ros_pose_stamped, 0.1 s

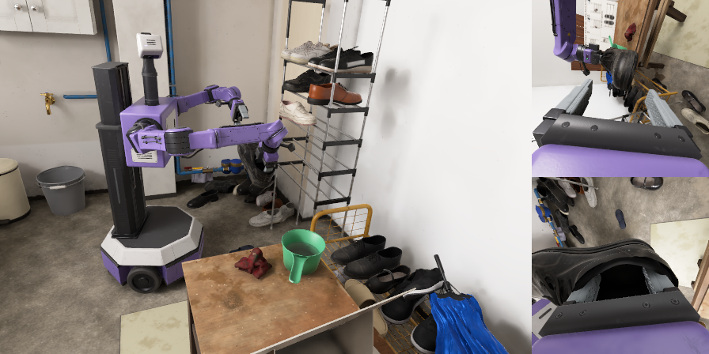R 551 -279 738, -16 43 -89, 31 -83 -46, 74. L 466 -42 847, 30 -84 -45, -16 43 -89, 94. Base. Camera 472 -1487 1277, 7 90 -43, 100 -5 6
right_pose: {position: {x: 0.5513, y: -0.2787, z: 0.7380}, orientation: {x: -0.956, y: -0.171, z: 0.042, w: 0.234}}
right_gripper: {position: 0.0744}
left_pose: {position: {x: 0.4663, y: -0.0423, z: 0.8466}, orientation: {x: -0.148, y: 0.840, z: -0.515, w: 0.088}}
left_gripper: {position: 0.0940}
base: {forward: 0.0000, left: 0.0000, turn_left: 0.000}

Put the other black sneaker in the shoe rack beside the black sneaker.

right_pose: {position: {x: 0.5511, y: -0.2794, z: 0.7395}, orientation: {x: -0.956, y: -0.168, z: 0.041, w: 0.237}}
right_gripper: {position: 0.0938}
left_pose: {position: {x: 0.4656, y: -0.0420, z: 0.8470}, orientation: {x: -0.147, y: 0.840, z: -0.515, w: 0.089}}
